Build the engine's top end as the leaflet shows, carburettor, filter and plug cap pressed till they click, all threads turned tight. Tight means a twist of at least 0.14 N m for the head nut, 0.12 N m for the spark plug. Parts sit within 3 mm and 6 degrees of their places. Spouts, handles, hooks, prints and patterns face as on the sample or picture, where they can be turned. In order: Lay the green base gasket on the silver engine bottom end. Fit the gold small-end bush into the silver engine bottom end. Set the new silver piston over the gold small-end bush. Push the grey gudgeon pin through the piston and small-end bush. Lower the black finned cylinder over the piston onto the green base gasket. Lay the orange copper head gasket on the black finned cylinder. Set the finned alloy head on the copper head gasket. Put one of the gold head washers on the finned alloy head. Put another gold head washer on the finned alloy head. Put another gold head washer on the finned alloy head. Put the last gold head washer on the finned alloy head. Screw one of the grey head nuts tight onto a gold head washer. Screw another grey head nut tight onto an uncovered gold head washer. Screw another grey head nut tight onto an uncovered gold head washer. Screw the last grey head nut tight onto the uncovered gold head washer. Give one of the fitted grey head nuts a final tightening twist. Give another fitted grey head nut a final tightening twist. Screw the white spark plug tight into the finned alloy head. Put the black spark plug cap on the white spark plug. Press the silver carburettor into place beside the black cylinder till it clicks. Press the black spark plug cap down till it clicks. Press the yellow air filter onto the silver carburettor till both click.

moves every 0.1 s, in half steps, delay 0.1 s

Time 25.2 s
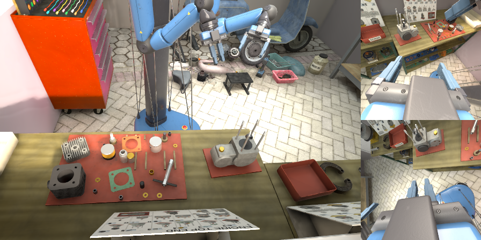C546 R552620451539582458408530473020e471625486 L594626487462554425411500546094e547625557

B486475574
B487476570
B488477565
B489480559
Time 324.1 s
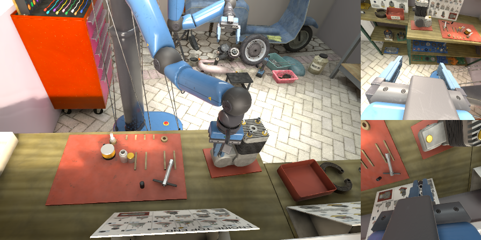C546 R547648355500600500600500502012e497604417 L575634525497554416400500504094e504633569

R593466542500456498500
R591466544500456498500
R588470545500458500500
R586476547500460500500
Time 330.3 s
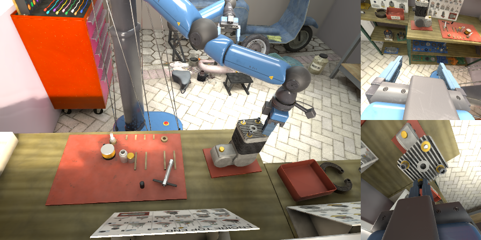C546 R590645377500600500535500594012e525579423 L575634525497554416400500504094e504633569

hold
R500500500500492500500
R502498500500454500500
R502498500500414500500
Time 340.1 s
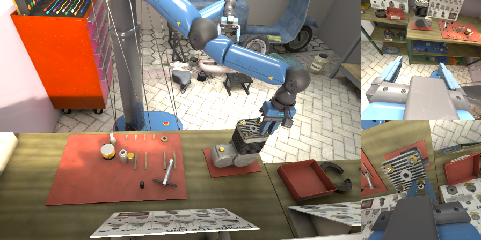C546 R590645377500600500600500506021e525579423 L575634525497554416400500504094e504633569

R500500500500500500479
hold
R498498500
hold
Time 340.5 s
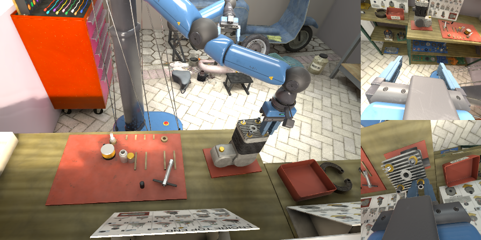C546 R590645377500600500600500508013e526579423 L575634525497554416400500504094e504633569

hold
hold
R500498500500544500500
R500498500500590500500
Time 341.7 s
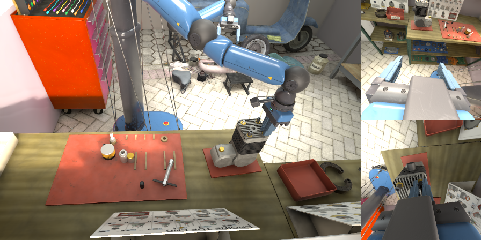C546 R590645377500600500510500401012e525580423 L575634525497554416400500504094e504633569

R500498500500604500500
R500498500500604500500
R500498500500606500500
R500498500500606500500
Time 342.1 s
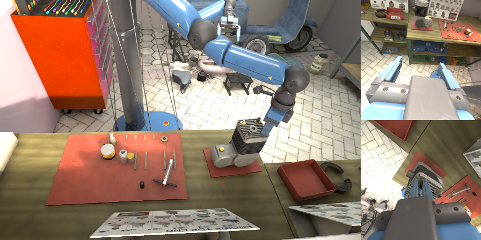C546 R590645377500600500435500424012e525580423 L575634525497554416400500504094e504633569

R500498498500604500500
R500498498500604500500
R500498498500604500500
R500498498500604500500
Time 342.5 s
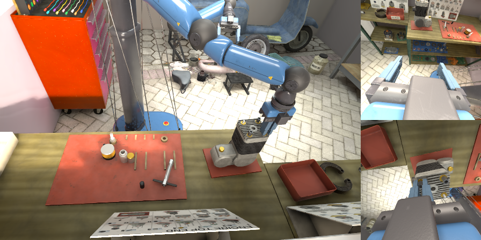C546 R590645377500600500400500494012e525580423 L575634525497554416400500504094e504633569

R500498500500604500500
R500498500500604500500
R500496500500604500500
R498496500500606500500
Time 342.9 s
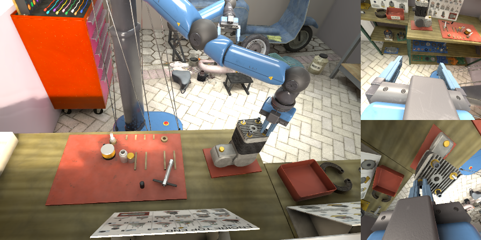C546 R590645377500600500426500568012e525580423 L575634525497554416400500504094e504633569

R498496500500606500500
R498496500500604500500
R500496500500604500500
R500496500500596500510
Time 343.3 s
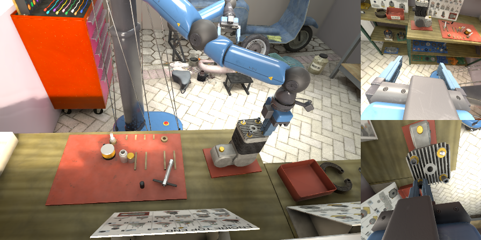C546 R590645377500600500498500600012e525580423 L576634525497554416400500504094e504633569

R500496500500560500509
hold
hold
R498498502500500500500
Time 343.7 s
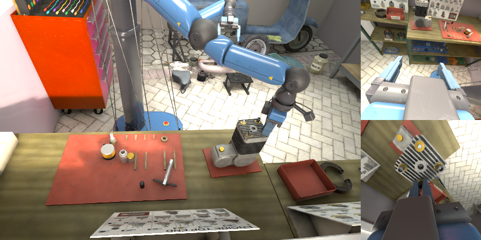C546 R590645377500600500543500590019e525580423 L575634525497554416400500504094e504633569

hold
R498502500500492500500
R500500500500456500500
R500500500500416500500
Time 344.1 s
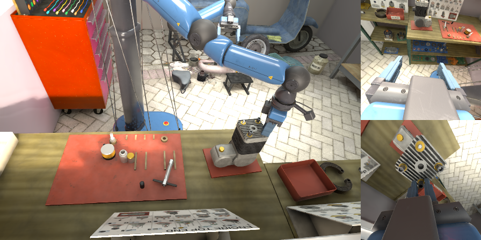C546 R590645377500600500541500591021e525580423 L575634525497554416400500504094e504633569

R500500502500398500500
R498500502500396500500
R498500500500396500500
R500498500500396500500
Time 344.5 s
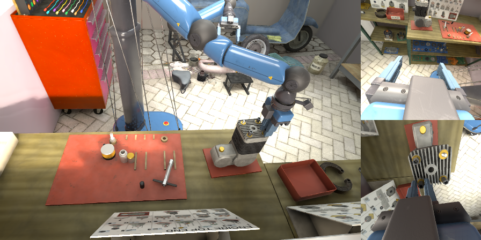C546 R590645377500600500471500596021e525580423 L575634525497554416400500504094e504633569

R500498500500396500500
R500500500500394500500
R500500500500396500500
R500498500498396500500
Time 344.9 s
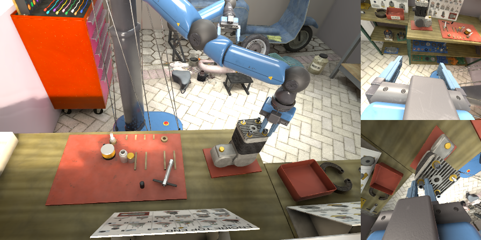C546 R590645377500600500411500545021e525580423 L575634525497554416400500504094e504633569

R500498500498396500500
R498500502500396502500
R500498500500396500500
R500500500500396500500
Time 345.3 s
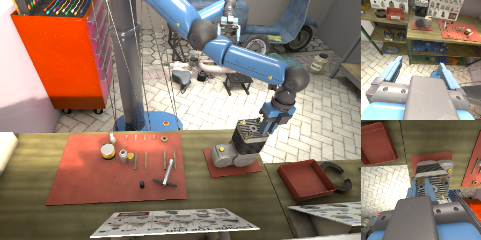C546 R590645377500600500405500468021e525580423 L575634525497554416400500504094e504633569

R500500500500394500500
R500498500500394500500
R498498500500396500500
R498500500500396500500
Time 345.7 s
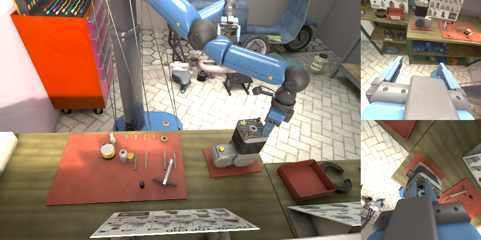C546 R590645377500600500458500409021e525580423 L575634525497554416400500504094e504633569

R500500500500396500500
R500500500498396500500
R500500502498396500500
R500500502500396500500
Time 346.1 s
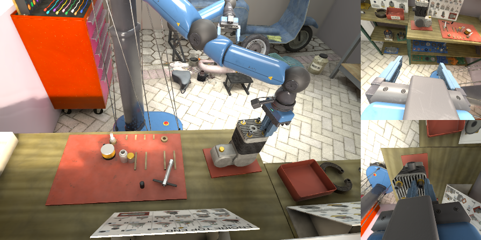C546 R590645376501600500536500407021e525580423 L575634525497554416400500504094e504633569

R500498500500396500500
R500498500500396500500
R500500500500396500500
R500500500498402500500
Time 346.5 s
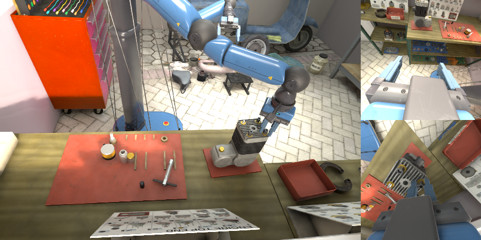C546 R590645377500600501592500462021e525580423 L575634525497554416400500504094e504633569

R498500500498440500500
R500498500500480500500
R500498500
R500500500500500500479
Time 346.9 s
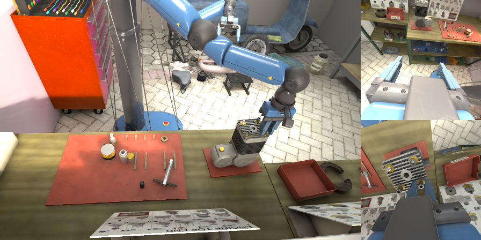C546 R590645377500600500600500508021e525580423 L575634525497554416400500504094e504633569

hold
hold
hold
R500498500
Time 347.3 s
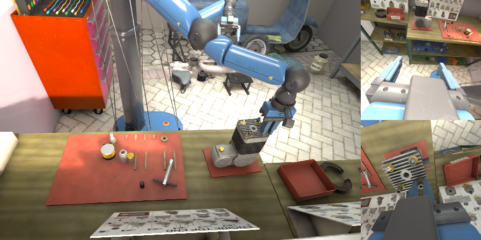C546 R590645377500600500600500508012e525580423 L575634525497554416400500504094e504633569

hold
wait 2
R500498500500546500500
R500498500500590500500
R500498500500602500500
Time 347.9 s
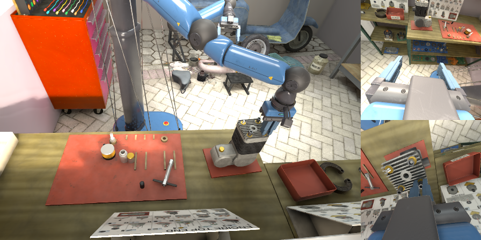C546 R590645377500600500600500493012e525580423 L575634525497554416400500504094e504633569

R500498500500604500500
R500498500500606500500
R500498500500606500500
R500498500500604500500
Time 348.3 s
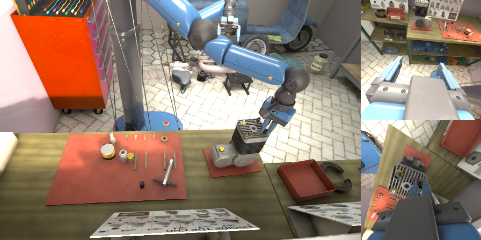C546 R590645377500600500565500424012e525580423 L575634525497554416400500504094e504633569

R500498500500604500500
R500498500500604500500
R500498500500604500500
R500498500500604500500
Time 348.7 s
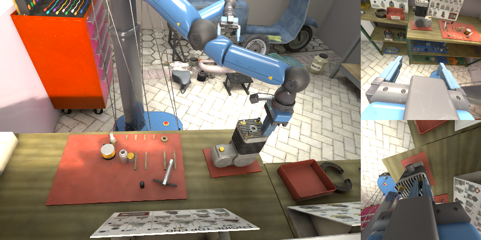C546 R590645377500600500490500401012e525580423 L575634525497554416400500504094e504633569

R500498500500606500500
R500498500500606500500
R500498500500604500500
R500498500500604500500
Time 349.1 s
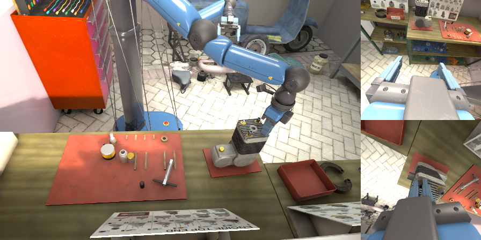C546 R590645377500600500421500439012e525580423 L575634525497554416400500504094e504633569

R500498500500604500500
R500496500500604500500
R500496500500604500500
R500496500500604500500
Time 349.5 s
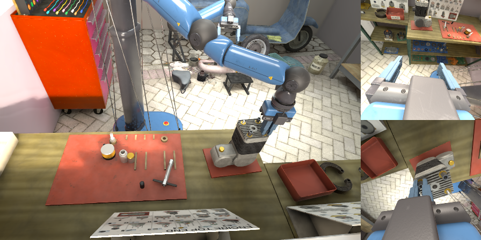C546 R590645377500600500401500514012e525580423 L575634525497554416400500504094e504633569

R500496500500604500500
R500496500500606500500
R500496500500606500500
R500496500500604500500
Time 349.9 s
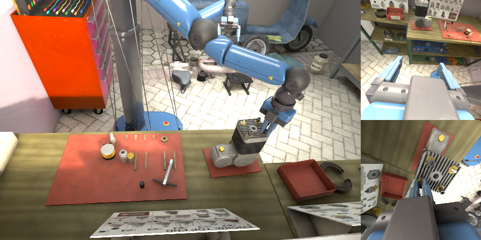C546 R590645377500600500442500581012e525580423 L575634525497554416400500504094e504633569

R498496500500604500500
R498496500500604500500
R500496500500596500510
R500496500500560500509
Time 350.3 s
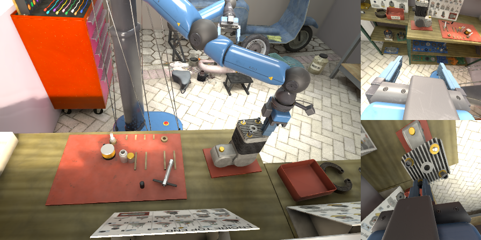C546 R590645377500600500518500598012e525580423 L575634525497554416400500504094e504633569

R500496500500520500500
hold
R498498502500500500500
hold
